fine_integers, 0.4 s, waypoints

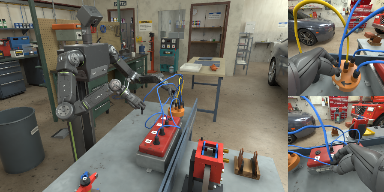R 499 -123 221, 24 61 -76, 88 -47 -10, 11, tips 13 27 105, 20 50 105, 5 51 104, -8 36 47, -18 35 43. L 609 198 162, 27 -57 -78, -91 -42 -1, 0, tips 12 -31 105, 14 -44 106, 5 -37 55, -8 -35 49, -18 -35 45. Base. Camera 892 -1021 647, -37 86 -35, 92 38 -2
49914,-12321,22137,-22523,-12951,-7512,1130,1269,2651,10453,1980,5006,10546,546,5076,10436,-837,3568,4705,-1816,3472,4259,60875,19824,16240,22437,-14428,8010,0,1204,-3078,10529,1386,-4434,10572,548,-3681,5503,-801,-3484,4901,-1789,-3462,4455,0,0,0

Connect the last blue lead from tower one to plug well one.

54248,-7384,21853,-23595,-11921,-8778,0,1412,3906,10097,1833,4150,10255,517,4576,10243,-882,3516,4672,-1761,3394,4319,60808,19866,16434,22430,-14425,8007,0,1300,-4129,10206,1560,-3412,10202,546,-3682,5492,-807,-3486,4880,-1763,-3469,4453,-8,-7,1
